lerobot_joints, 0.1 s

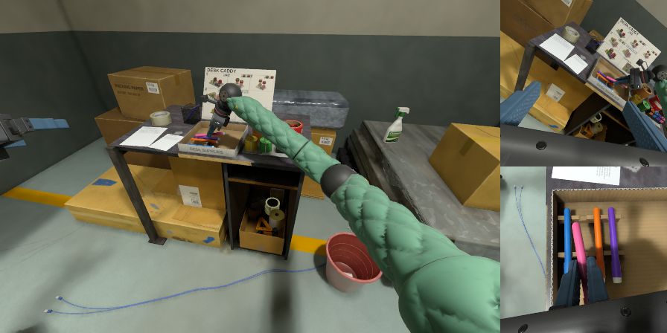R joints 68 15 -51 75 -112 83 -35, 976 50 81, 22 48 -85, 97 -19 15, 11. L joints 24 48 15 144 55 -88 -134, 602 386 288, 90 -21 -38, -8 -94 33, 110. Torso joints 461. Base. Camera 148 -9 486, 80 -12 -59, -14 -99 0
{"right_j1.pos": 68.0, "right_j2.pos": 15.4, "right_j3.pos": -50.5, "right_j4.pos": 74.8, "right_j5.pos": -111.6, "right_j6.pos": 83.0, "right_j7.pos": -35.0, "right_grip.pos": 10, "left_j1.pos": 24.2, "left_j2.pos": 48.4, "left_j3.pos": 15.2, "left_j4.pos": 143.6, "left_j5.pos": 55.3, "left_j6.pos": -88.3, "left_j7.pos": -134.3, "left_grip.pos": 100, "t1.pos": 460.8, "forward.pos": 0.0, "left.pos": 0.0, "turn_left.pos": 0.0}

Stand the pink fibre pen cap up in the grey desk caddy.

{"right_j1.pos": 69.2, "right_j2.pos": 18.5, "right_j3.pos": -52.4, "right_j4.pos": 78.3, "right_j5.pos": -112.0, "right_j6.pos": 86.5, "right_j7.pos": -41.3, "right_grip.pos": 0, "left_j1.pos": 24.1, "left_j2.pos": 48.4, "left_j3.pos": 15.2, "left_j4.pos": 143.5, "left_j5.pos": 55.3, "left_j6.pos": -88.2, "left_j7.pos": -134.3, "left_grip.pos": 100, "t1.pos": 461.1, "forward.pos": 0.0, "left.pos": 0.0, "turn_left.pos": 0.0}
